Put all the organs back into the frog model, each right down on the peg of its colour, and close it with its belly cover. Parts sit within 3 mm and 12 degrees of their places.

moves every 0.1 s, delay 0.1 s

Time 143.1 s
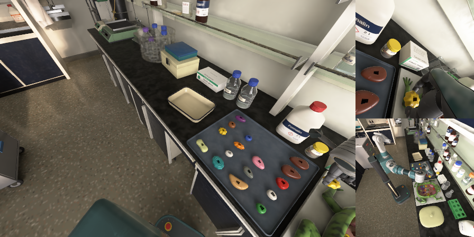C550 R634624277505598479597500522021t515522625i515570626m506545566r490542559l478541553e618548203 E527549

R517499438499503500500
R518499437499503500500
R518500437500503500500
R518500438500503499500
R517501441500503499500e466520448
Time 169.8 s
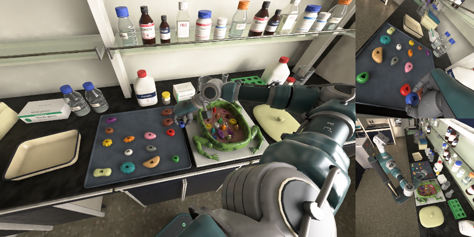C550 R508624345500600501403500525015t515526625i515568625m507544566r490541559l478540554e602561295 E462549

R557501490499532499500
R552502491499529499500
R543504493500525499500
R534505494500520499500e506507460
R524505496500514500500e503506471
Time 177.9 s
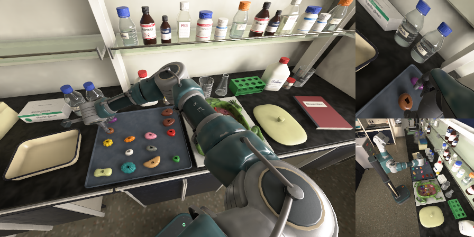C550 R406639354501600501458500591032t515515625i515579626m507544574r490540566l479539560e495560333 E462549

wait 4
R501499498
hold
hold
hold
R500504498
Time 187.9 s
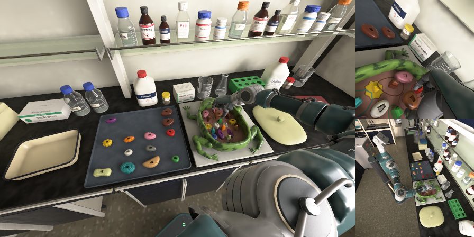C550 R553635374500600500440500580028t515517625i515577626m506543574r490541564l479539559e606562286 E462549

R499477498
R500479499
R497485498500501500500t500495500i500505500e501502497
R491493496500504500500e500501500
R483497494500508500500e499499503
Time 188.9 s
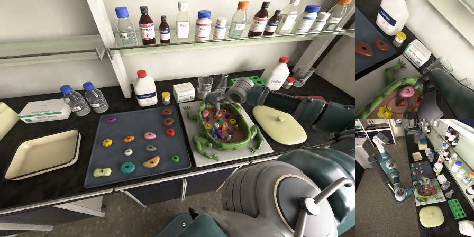C550 R535625367501600500466500594035t515512625i515581626m506543574r490540566l479539560e603560293 E462549

R445499481500527500500
R444499480500528500500
R444500480500528500500
R447500481500527500500e433481559
R453501482500524500500e430483548
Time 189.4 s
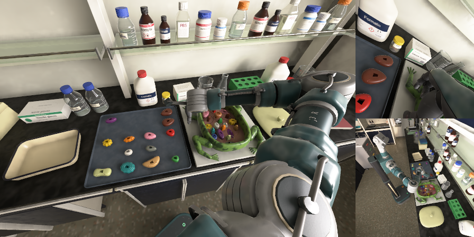C550 R505625357501600501515499599035t515512625i515581626m506543574r490540566l479539560e576552325 E462549

R461504485500519500500e439491533
R470513487499515500500
R480527491499511500500
R487533495500506500500
R495525497500503500500
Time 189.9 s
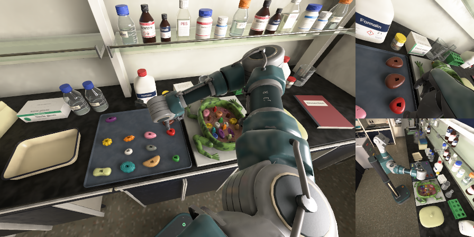C550 R488632351501600500544499590035t515512625i515581626m506543574r490540566l479539560e551552337 E462549

R499511498
R500503498
hold
hold
R500504499
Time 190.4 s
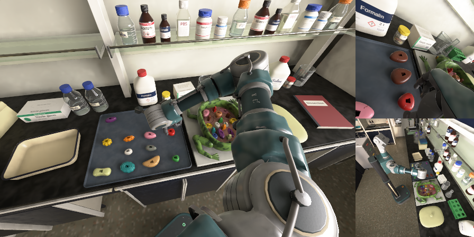C550 R488637351501600500545499589035t515512625i515581626m506543574r490540566l479539560e549553338 E462549

R500508499
R500510498
R500510498500500500500t500503500i500497500
R500510499
R500508499t500507499i500494499m500500497r500500498l500500498
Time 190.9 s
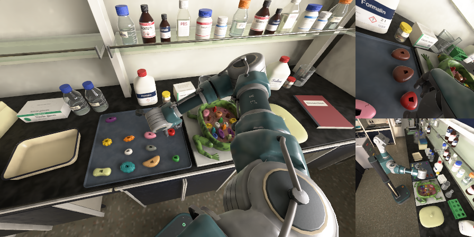C550 R488642350501600500545499589033t515514625i515580626m506543574r490540566l479539560e548556338 E462549

Rt500501500i500499500m500500501r499500500l501500500
Rt500505499i500495499m500500499r500500499l500500499
Rt500501500i500498500m500500502r500500501l500500501
Rt500504500i500495500
Rt500504500m500500501
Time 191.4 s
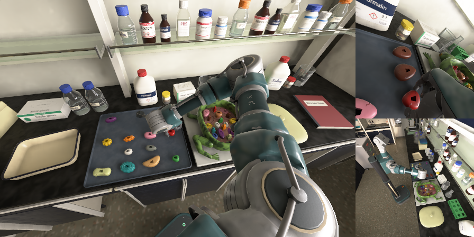C550 R488644350501600500545499589025t515519624i515574625m506543574r490540566l478539559e548556338 E462549

Ri500496500
Rt500502500i500497500
Rt500505499i501494499m500500497r500500497l501500498
R500500499
Rt500507499i500493499m500500497r500500497l501500497
Ri500494499m500500497r500500497
Rm500500497r500500497l500500498
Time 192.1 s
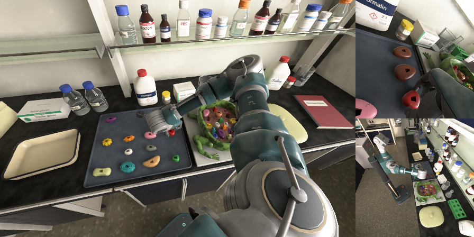C550 R488644351501600500545499589023t515520624i515573625m506543571r490540563l479539557e548556338 E462549

Rm500500497r500500497l500500498
R500499499
R500497499m500500497r500501498l500501498
R500493498
R500487498
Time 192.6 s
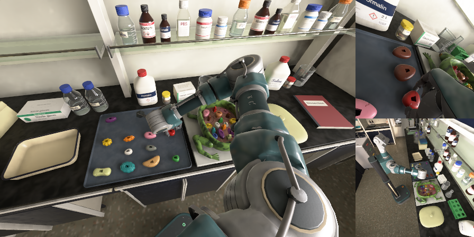C550 R488643351501600500545499589022t515520624i515573625m506543567r490540559l479540554e548556338 E462549

R500481499m500501499r499501499l500501499
R504476501500497500500
R509474504500492500500e525487492
R516472508500487500500e538487486
R523473512500482500500e550492478
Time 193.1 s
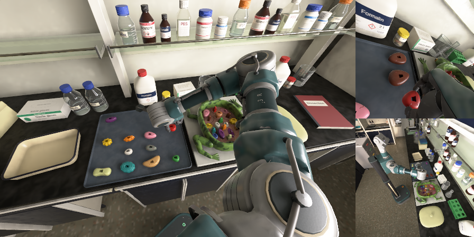C550 R491631352501600500538500593023t515520624i515573625m506544565r490541558l478541553e559550334 E462549

R530479516500476500500e563500468
R536487519500471500500
R540493521500467500500
R542496522501465500500
R540497522501467501500
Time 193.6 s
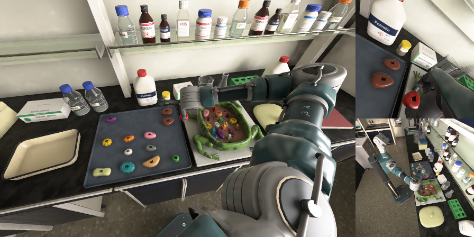C550 R509624363502600499487501599023t515520624i515573625m506544565r490541558l478541553e592556311 E462549

R537498521501470501500
R535499520501471500500e518498475
R533499518501473499500
R532499517501475499500
R531499517501476500500
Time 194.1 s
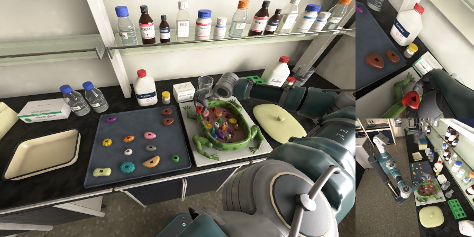C550 R529624374502600499437501578023t515520624i515573625m506544565r490541558l478541553e601557298 E462549

R530501516501475500500
R529501516501475500500
R527502515500476500500
R524503513500479500500
R518504509501484500500
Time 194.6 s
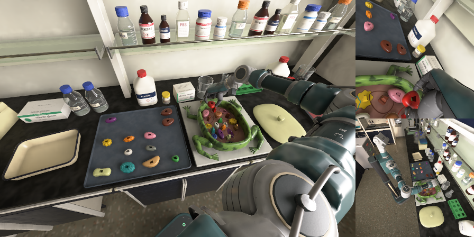C550 R545625383501600500410501543023t515520624i515573625m506544565r490541558l478541553e598557303 E462549

R511504505501489499500
R505506501500494499500
R502509499
R500508498
R500505498
